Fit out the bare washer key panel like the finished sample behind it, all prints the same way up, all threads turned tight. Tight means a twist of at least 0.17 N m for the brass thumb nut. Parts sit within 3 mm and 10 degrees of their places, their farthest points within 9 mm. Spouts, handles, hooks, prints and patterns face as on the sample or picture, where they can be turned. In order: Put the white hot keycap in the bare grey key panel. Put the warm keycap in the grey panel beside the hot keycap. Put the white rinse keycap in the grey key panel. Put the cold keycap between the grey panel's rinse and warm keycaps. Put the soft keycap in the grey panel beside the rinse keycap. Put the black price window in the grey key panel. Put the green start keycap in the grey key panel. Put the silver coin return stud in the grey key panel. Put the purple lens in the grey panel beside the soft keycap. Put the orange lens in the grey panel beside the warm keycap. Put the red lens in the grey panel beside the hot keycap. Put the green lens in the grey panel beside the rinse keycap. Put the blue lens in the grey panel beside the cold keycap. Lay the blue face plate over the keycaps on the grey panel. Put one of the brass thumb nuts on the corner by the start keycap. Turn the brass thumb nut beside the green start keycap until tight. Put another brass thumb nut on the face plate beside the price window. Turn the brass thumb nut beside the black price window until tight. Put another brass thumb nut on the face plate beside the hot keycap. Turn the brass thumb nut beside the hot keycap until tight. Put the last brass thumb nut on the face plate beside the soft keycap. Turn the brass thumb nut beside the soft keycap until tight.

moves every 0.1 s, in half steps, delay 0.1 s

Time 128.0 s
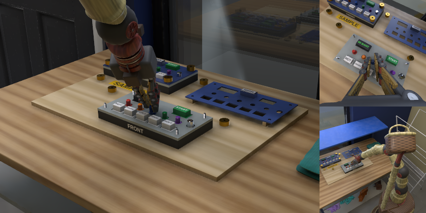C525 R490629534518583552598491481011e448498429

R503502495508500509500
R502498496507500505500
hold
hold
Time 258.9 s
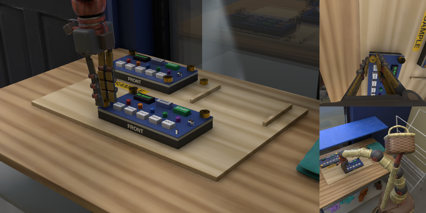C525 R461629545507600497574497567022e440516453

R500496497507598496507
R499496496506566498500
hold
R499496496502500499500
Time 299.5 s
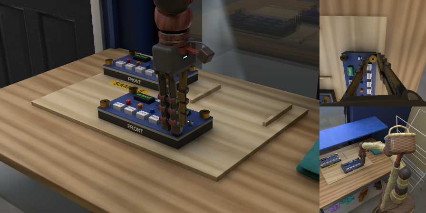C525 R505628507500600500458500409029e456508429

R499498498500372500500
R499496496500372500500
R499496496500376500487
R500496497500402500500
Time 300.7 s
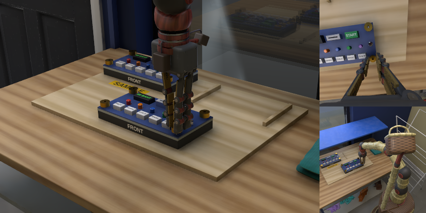C525 R505628507500600500569500428022e456508429

R500496497500524500500
R500496497500550500500
R500496497500582500500
R500496497502604499500
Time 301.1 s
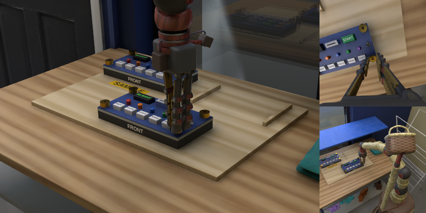C525 R505628507500600500544500410022e456508429

R500496497502618499500
R500496497500620500500
R500496497500620500500
R500496497502620499500
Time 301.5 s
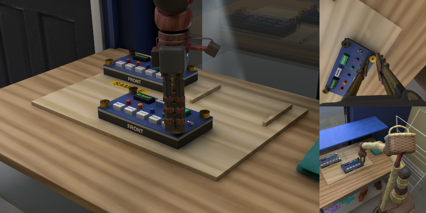C525 R505628507500600500464499407022e457508429

R499496496502620499500
R499496496500620500500
R499496496500620500500
R499496496500620500500
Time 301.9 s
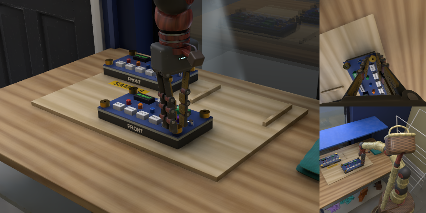C525 R505628507500600500407500464022e457508429

R499496496500620500500
R497496497500620500500
R497496497500620500500
R497496497500620500500
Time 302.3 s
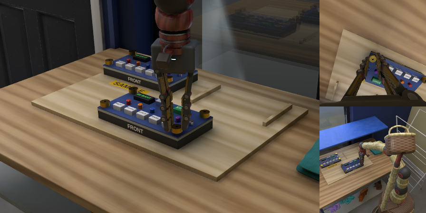C525 R505628507500600500410500544022e457507429

R497496497500620500500
R497496497500620500500
R499496498502620499500
R499496498500620500500
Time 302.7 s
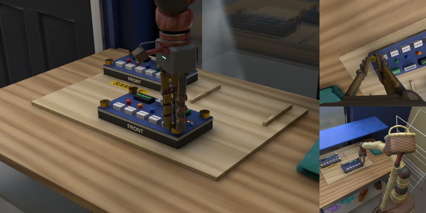C525 R505628507500600500473500596022e457507429

R499496498500620500500
R499496498500620500500
R499496498502620499500
R499496498502620499500
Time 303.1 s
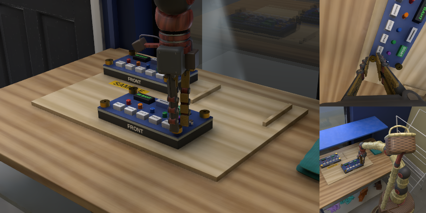C525 R505628507500600500553500585022e457507429

R499496498502620499500
R499496498500620500500
R499496498502620499500
R499496498502616499510
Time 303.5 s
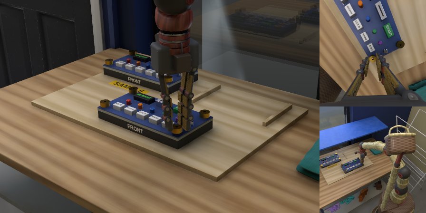C525 R505628507500600500598500518022e457507429

R499496498502594499507
R500496497500564500500
hold
R500498497503498500500
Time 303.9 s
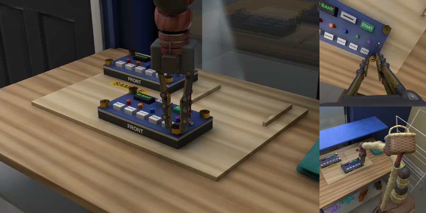C525 R505628507500600500596500471028e457507430

R499498496508470503500
R500498494514446504500
R500498494513416502500
R499498496507390496500
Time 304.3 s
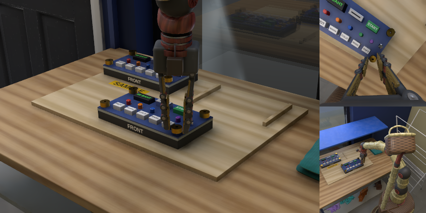C525 R505628506497600506600503505029e457506427

R499496498505376493500
R499494498503374492500
R500494497503374492500
R500496497503374492500
